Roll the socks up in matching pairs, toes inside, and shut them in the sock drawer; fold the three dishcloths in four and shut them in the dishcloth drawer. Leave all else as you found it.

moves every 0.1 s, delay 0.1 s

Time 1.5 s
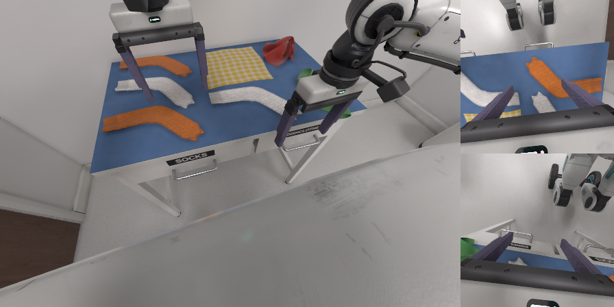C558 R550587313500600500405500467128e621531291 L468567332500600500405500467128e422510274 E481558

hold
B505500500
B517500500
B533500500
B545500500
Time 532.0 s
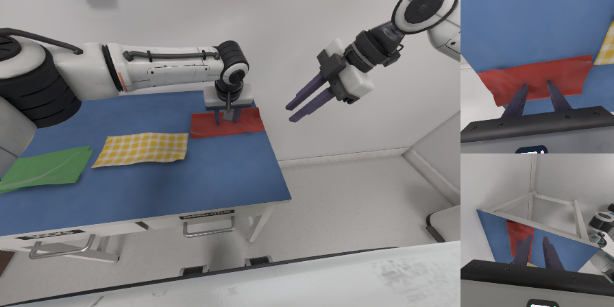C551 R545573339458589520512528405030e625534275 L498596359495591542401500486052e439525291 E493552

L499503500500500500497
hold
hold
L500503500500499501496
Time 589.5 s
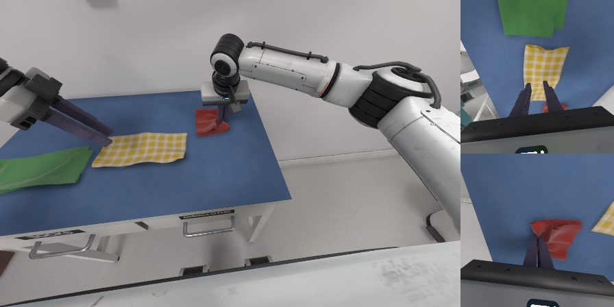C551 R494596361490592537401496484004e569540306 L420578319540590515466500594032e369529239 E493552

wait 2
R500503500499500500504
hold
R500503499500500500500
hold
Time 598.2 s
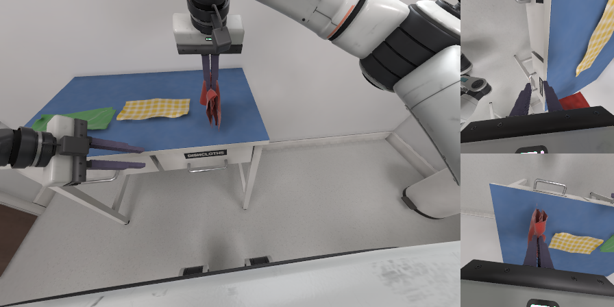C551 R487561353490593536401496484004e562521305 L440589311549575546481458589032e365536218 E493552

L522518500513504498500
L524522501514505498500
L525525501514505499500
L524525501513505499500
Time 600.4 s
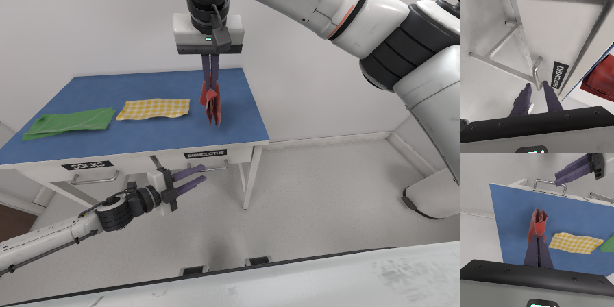C551 R487561353490593537401496484004e562521305 L478621320565537566493416554032e377573231 E493552

hold
hold
L503502503
L507504507
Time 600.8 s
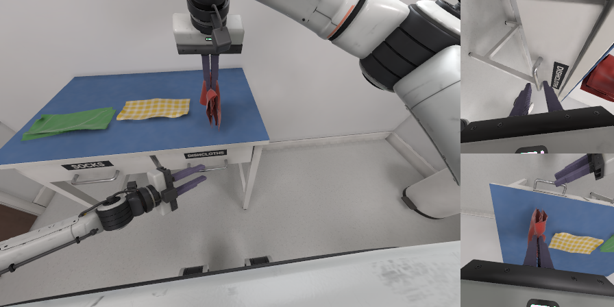C551 R487561353490593537401496484004e562521305 L478621320565537566493416554032e377573232 E493552

L509505509
L509505509
L507505508
L506503506
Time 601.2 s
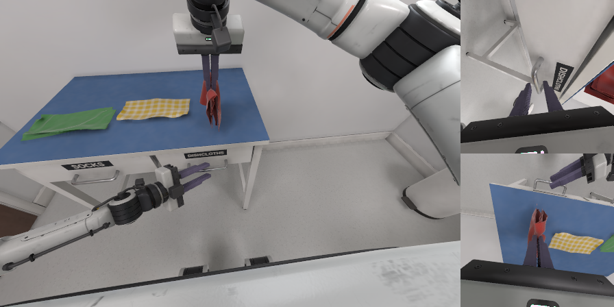C551 R487561353490593537401496484004e562521305 L482623324565537566493416554032e380576236 E493552

L503502503
L501501501
hold
L500500500500500500488
hold
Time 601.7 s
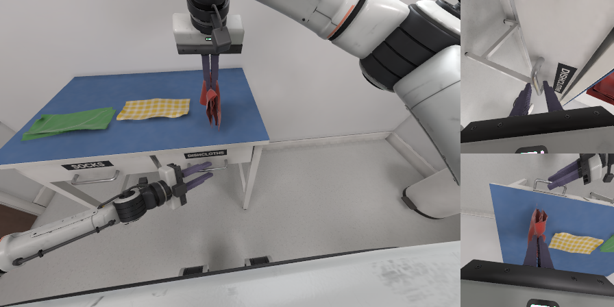C551 R487561353490593537401496484004e562521305 L483624325565537566493416554032e381577238 E493552

hold
hold
hold
hold
L500500500500500500490
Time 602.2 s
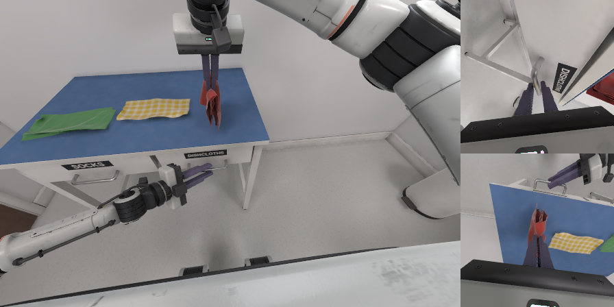C551 R487561353490593537401496484004e562521305 L483624325565537566493416554020e381577238 E493552

hold
hold
hold
L500500500500500500494
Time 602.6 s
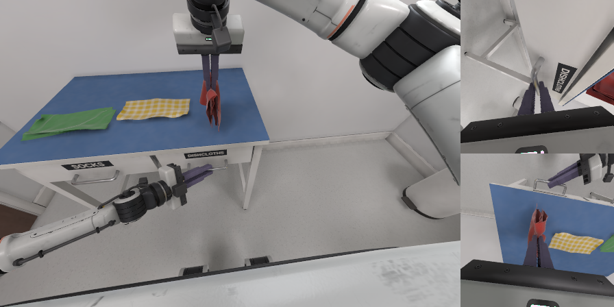C551 R487561353490593537401496484004e562521305 L483624325565537566493416554012e381577237 E493552

L500500500500500500494
L500500500500500500494
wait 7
L500500498
L500500496
L500500493
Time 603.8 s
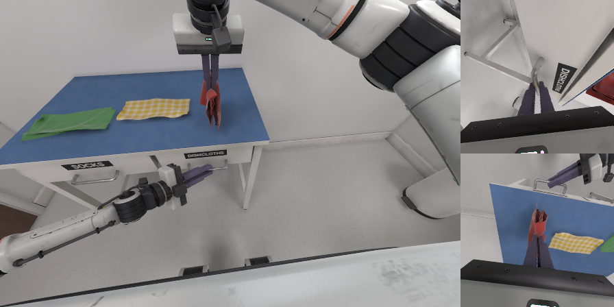C551 R487561353490593536401496484004e562521305 L483624325565537566492416554012e381577237 E493552

L501500492
L501500491
L501500492
L500500493
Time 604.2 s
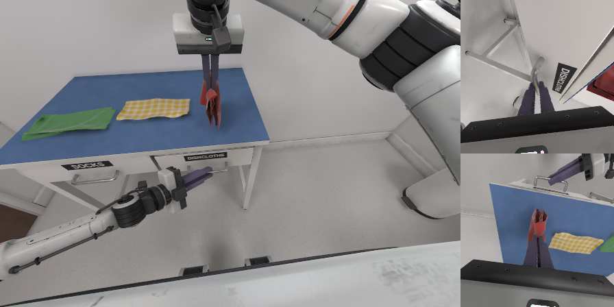C551 R487561353490593536401496484004e562521305 L483624322565537567492416554012e381578235 E493552

L500500494
hold
hold
hold
L500500494
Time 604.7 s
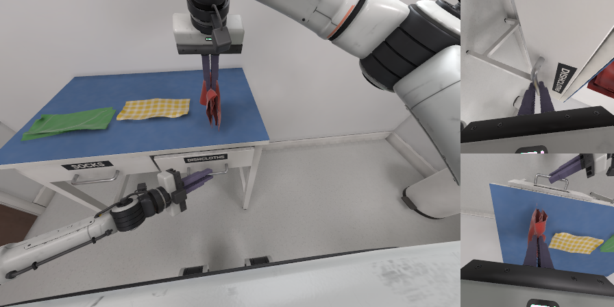C551 R487561353490593536401496484004e562521305 L484624320565537567492416554012e381578234 E493552

L501500489
L501500485
L502500484
L502500482
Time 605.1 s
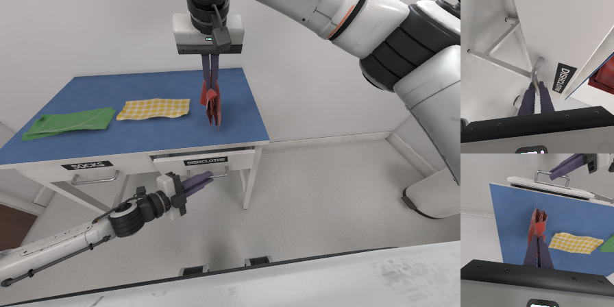C551 R487561353490593536401496484004e562521305 L484624316565537567492416554012e381579231 E493552

L502500481
L502500480
L502500480
L502500480
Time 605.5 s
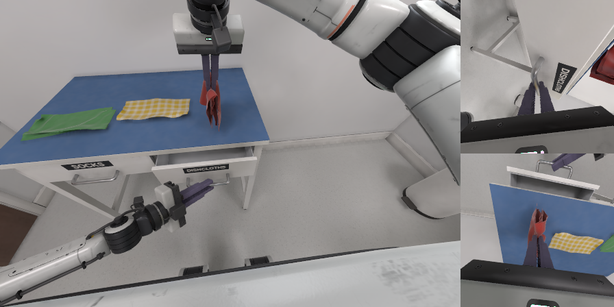C551 R487561353490593536401496484004e562521305 L485624309565537567492416554012e380580224 E493552

L502500481
L502500482
L502500483
L502500484
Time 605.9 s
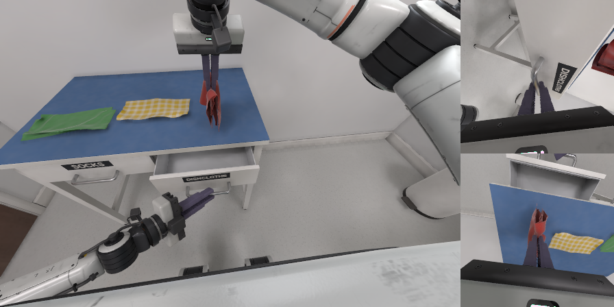C551 R487561353490593536401496484004e562521305 L486624300565537567492416554012e380581218 E493552

L502500484499501500500
L502500483
L502500483
L502500483500502499500
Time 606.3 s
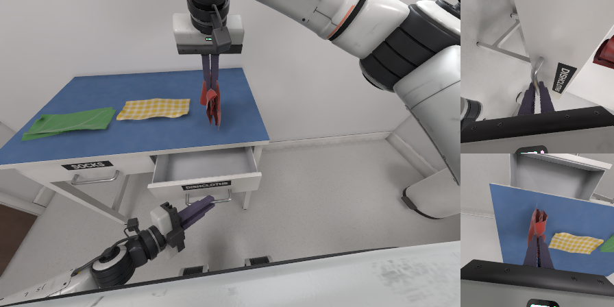C551 R487561353490593536401496484004e562521305 L487624293565537567492416554012e380581213 E493552

L502500484
L502500484499503499500
L502500484499504498500
L502500484
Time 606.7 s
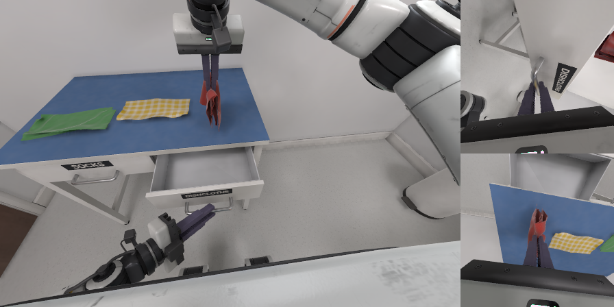C551 R487561353490593536401496484004e562521305 L488624287565537566493416554012e380581208 E493552

L502500484500503498500
L502500486500504498500
L502500487
L502500488500503499500
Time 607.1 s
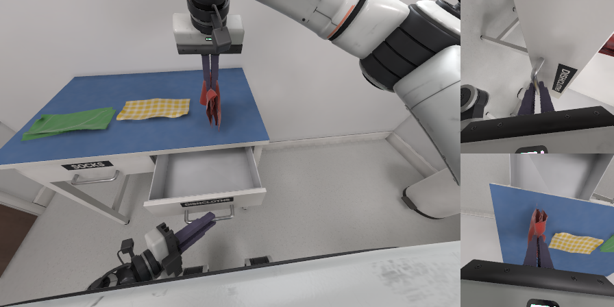C551 R487561353490593536401496484004e562521305 L489624281567536565492416554012e380580202 E493552

L501500489500503499500
L501500491
L501500493500503499500
hold
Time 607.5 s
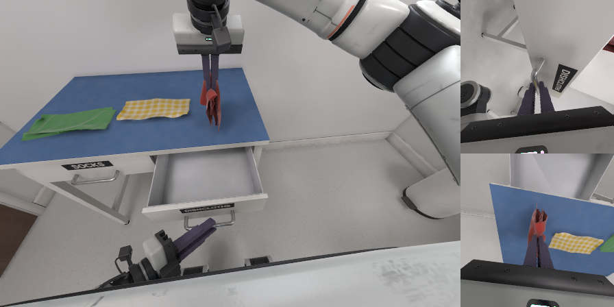C551 R487561353490593536401496484004e562521305 L489624277568535564493416554012e380579199 E493552

hold
hold
R502500496 L500500499500503499508
R504500491 L500500499500503499510
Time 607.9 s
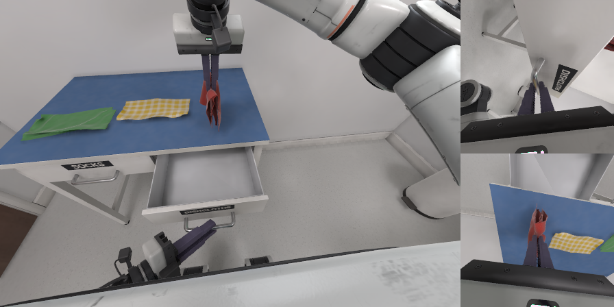C551 R487561353490593537401496484004e562521305 L489624276569535564493416554012e380579198 E493552

R506500489500501499500 L500500499500502499508
R507500488 L500500499501502499518
R507500486
R508501484499500499500 L499499499500501500500
